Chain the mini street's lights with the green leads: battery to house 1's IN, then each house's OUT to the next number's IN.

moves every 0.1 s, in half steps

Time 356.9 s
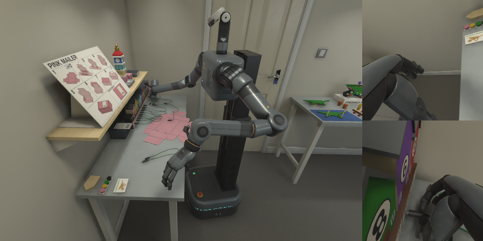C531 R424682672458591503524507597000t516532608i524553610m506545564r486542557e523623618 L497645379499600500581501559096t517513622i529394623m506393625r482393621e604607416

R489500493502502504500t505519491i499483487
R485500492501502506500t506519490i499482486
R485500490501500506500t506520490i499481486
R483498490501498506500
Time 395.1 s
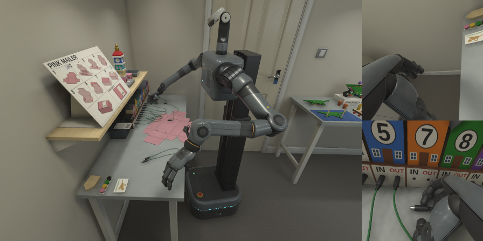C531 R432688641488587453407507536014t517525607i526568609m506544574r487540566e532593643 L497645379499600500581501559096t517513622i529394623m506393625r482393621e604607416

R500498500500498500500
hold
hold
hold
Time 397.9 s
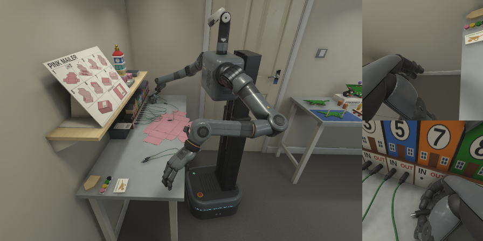C531 R430689643505588452400507502003t517531608i525557609m506544574r487540567e523605634 L497645379499600500581501559096t517513622i529394623m506393625r482393621e604607416

Rt500499500i500499499
Rt500502499i500497498r500500499
R500504500t501504498i500495497m500500497r500500497
R500500500
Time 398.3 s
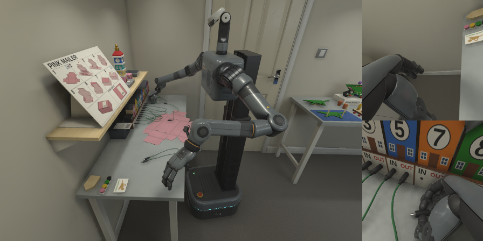C531 R430689643505588452400507502002t517532607i525555608m506544573r487540565e523605634 L497645379499600500581501559096t517513622i529394623m506393625r482393621e604607416

R502496500m500500497r500500497
R502490500m500500497r500500497
R500482500t500503499i500498499m500500497r500500497
R500480500t500502500m500500497
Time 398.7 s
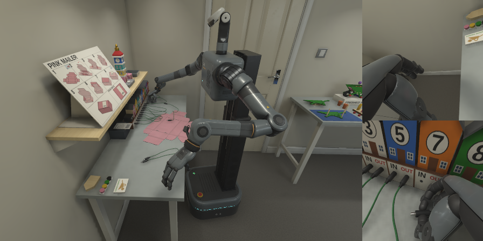C531 R430686643505588452400507502001t517532607i525555608m506544569r487540561e524603636 L497645379499600499581501559096t517513622i529394623m506393625r482393621e604607416

R500484500r500501499
R500490500
hold
hold
hold
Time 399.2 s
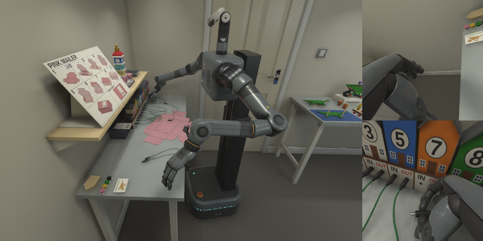C531 R430684643506587452400507502002t517531608i525555608m506544568r487541561e525602637 L497645379499600499581501559096t517513622i529394623m506393625r482393621e604607416

R500494500
R500488500
R500478500
R500472500
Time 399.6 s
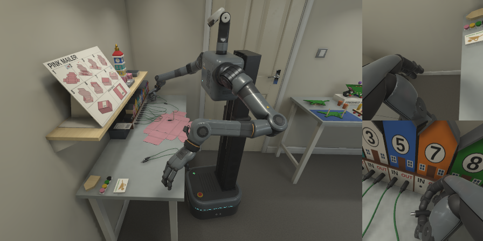C531 R430681643506587452400507502002t517531608i525555608m506544568r487541561e526601638 L497645379499600499581501559096t517513622i529394623m506393625r482393621e604607416

R500476500
R500484500
hold
hold
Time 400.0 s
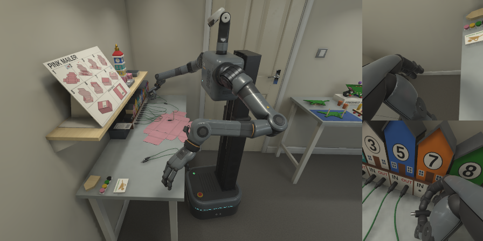C531 R430678643506587452400507502002t517531608i525555608m506544568r487541561e527598639 L497645379499600500581501559096t517513622i529394623m506393625r482393621e604607416

hold
hold
hold
Rt501504498i500497499
Rr500500499e509520491
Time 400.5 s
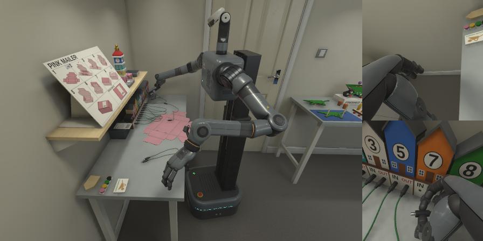C531 R430678643506587452400507502001t517532607i525555608m506544568r487541561e527598639 L497645379499600500581501559096t517513622i529394623m506393625r482393621e604607416

Re512534486
R502502500e512536484
R504502501500504500500m500500499e517526490
R511502505500510500500e524514499
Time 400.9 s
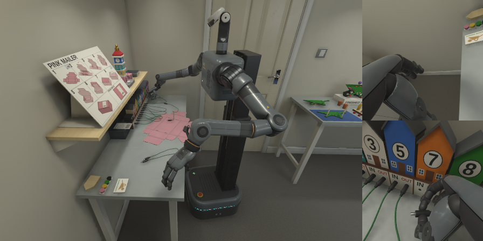C531 R431678643505587452400507504001t517532607i525555609m506544567r487541560e530605637 L497645379499600500581501559096t517513622i529394623m506393625r482393621e604607416

R518502512500520502500
R524504515502528502500
R531506518502534500500
R533506520500536500500
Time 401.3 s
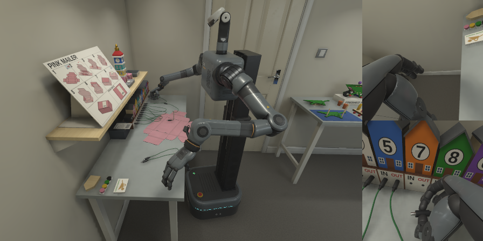C531 R436679647494588453403507525001t517532607i525555609m506544567r487541560e540604639 L497645379499600499581501559096t517513622i529394623m506393625r482393621e604607416

R531508520500538502500
R529508519500538502500
R528506515500538500500i500496498
R526506513500538500500t500503499
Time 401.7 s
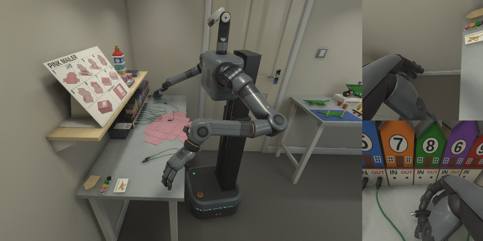C531 R442681651481588456414507551001t517532607i525555609m506544567r487541560e551600642 L497645379499600499581501559096t517513622i529394623m506393625r482393621e604607416

R522506511500538500500t501504499r500501499
R520504512500538500500t501505499i500495498m500500499
R520504512500538500500t501506498i500495497m500500498r500501498
R520506514500538502500i500494497r500501498
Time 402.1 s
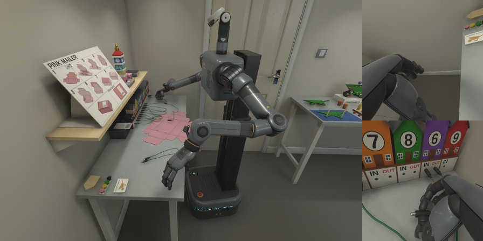C531 R446682653470588462431507572001t517532608i525554608m506544565r487542558e561610635 L497645379499600499581501559096t517513622i529394623m506393625r482393621e604607416

R515506508500538502500t501507497m500501498
R509508505502536500500r500500499
R493510493502532500500t501508497i499493496
R480514482500528500500m500500499r500500499
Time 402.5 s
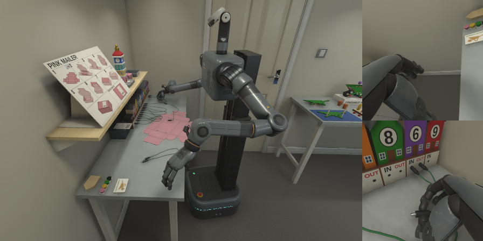C531 R446683654461587472452507587001t516533607i525554608m506545564r486543557e563622624 L497645379499600499581501559096t517513622i529394623m506393625r482393621e604607416

R473516479500524500500t502507498i500494497
R469514478500520500500t502504499i500496498
R471514479500514500500t502503499m500500501r500500501
R473510481502510500500m500499502r500499502
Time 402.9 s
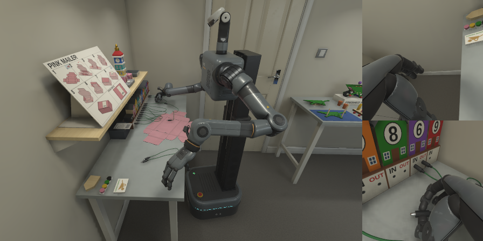C531 R440686650457587477464507593001t517532608i525554609m506545564r486543557e557630615 L497645379499600499581501559096t517513622i529394623m506393625r482393621e604607416

R478510485
R482510488500502500500m500500502
R489510493500502500500
R496508497
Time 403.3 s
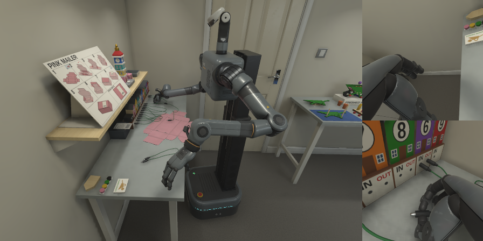C531 R436688648457588478466506594001t517532608i525554609m506545566r487542558e553632612 L497645379499600500581501559096t517513622i529394623m506393625r482393621e604607416

hold
Rt501505498r500500501
Rt501506498i500495498m500500499
Rt501507498r500501499
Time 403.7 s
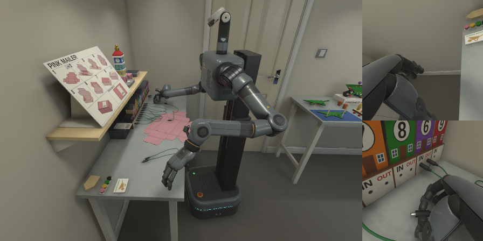C531 R436688648457588479466506594001t517532608i525554609m506545566r487542559e552632612 L497645379499600500581501559096t517513622i529394623m506393625r482393621e604607416

Ri500494497m500500498
Rt501505498i500497498m500500501r500499500
Rt500500499i500504499m500499505r500499504
Rt500495500i501510500m500501507r500498507
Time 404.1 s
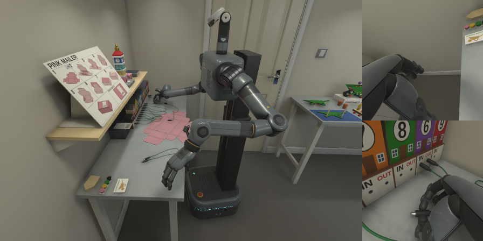C531 R436688648457588479466506594002t517532607i525557608m506544568r487541560e552632612 L497645379499600500581501559096t517513622i529394623m506393625r482393621e604607416

Rt500494500i501510500m500500506r500498507
Rt500494501i501508501m500500505r500499506
Ri500503500r500500505
Rt500497500
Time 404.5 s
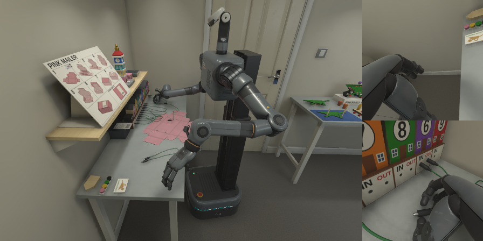C531 R436688648457588479466506594012t517527608i526566609m506544574r487540568e552632612 L497645379499600500581501559096t517513622i529394623m506393625r482393621e604607416

Rt500498500r500501502
R500496500t500499500
R500490500t500501500r500501500
R504480503t500502500
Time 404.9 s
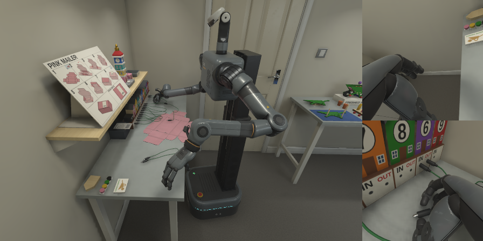C531 R437687648457588479466506594013t517526608i526566609m506544574r487541569e553632612 L497645379499600500581501559096t517513622i529394623m506393625r482393621e604607416

R511472505r500500498
R519468508
R528468511
R528472511
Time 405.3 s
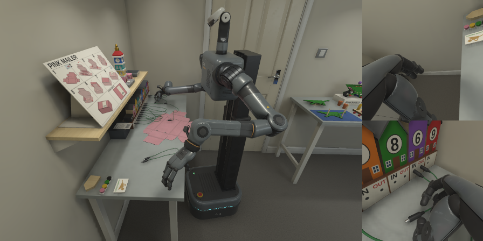C531 R441680649457588479466506594012t517527607i526566609m506544574r487541567e557631614 L497645379499600500581501559096t517513622i529394623m506393625r482393621e604607416

R521482507
R511490505
hold
hold
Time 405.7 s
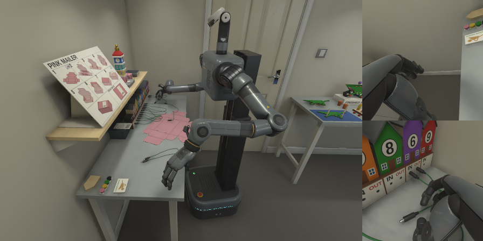C531 R443678650457588479466506594012t517527607i526566609m506544574r487541567e560630615 L497645379499600499581501559096t517513622i529394623m506393625r482393621e604607416

R500500502500494500500
R499498506500488500500
R497496510498478500500
R496494513498470500500e504460550
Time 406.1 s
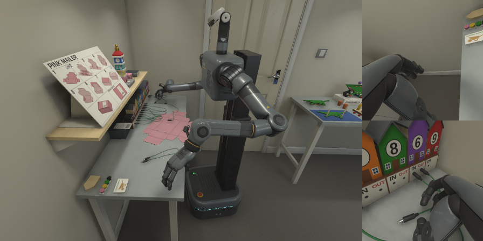C531 R443678651460587473455507589012t517527607i526566609m506544574r487541567e561627618 L497645379499600500581501559096t517513622i529394623m506393625r482393621e604607416

R496494513500464500500
R496496515500462500500
R494494513500462500500
R494494513500462498500
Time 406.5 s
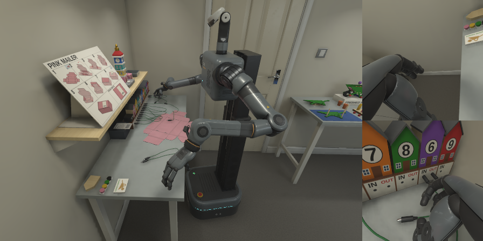C531 R442677653469588463432506573012t517527607i526566609m506544574r487541567e560616630 L497645379499600500581501559096t517513622i529394623m506393625r482393621e604607416

R494494513498462498500
R494494513498462500500
R494492513498462500500
R494492513500462500500
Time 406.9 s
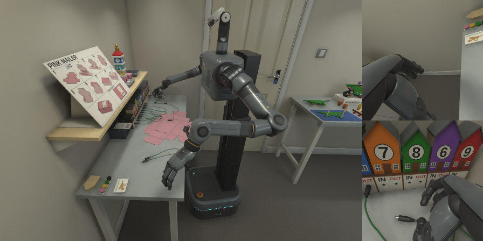C531 R441676656481588456415507551012t517527607i526566609m506544574r487541567e553602640 L497645379499600500581501559096t517513622i529394623m506393625r482393621e604607416

R493494511500462500500
R493498507498462498500
R495504505498468498500
R496512502500478500500
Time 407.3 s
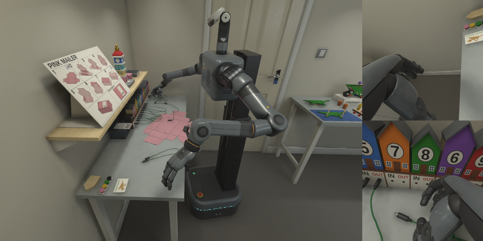C531 R440676658492587452405507529012t517527607i526566609m506544574r487541567e545602641 L497645379499600500581501559096t517513622i529394623m506393625r482393621e604607416

R498516500500488500500
R500514498500494500500
hold
hold
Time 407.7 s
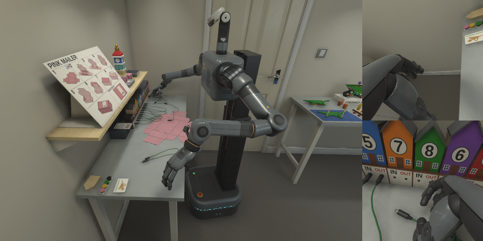C531 R440679658494588452403507525012t517527607i526566609m506544574r487541567e542604639 L497645379499600500581501559096t517513622i529394623m506393625r482393621e604607416

hold
R499506494
R496514486
R493524475
R490530469500502500500
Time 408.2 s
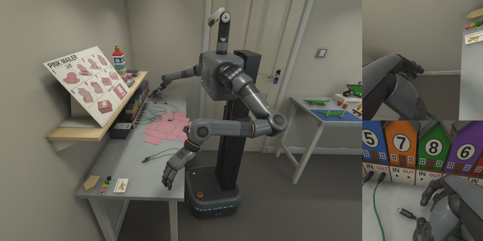C531 R439682655494588452404507525012t517527607i526566609m506544574r487541567e541606638 L497645379499600499581501559096t517513622i529394623m506393625r482393621e604607416

R492530471
R493526479
R497524488
R499520496
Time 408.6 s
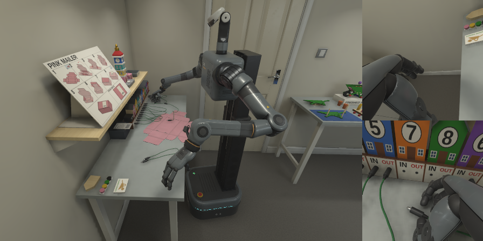C531 R438687650494588452404507526012t517527607i526566609m506544574r487541567e540609636 L497645379499600500581501559096t517513622i529394623m506393625r482393621e604607416

R500516498
R500510500
hold
hold
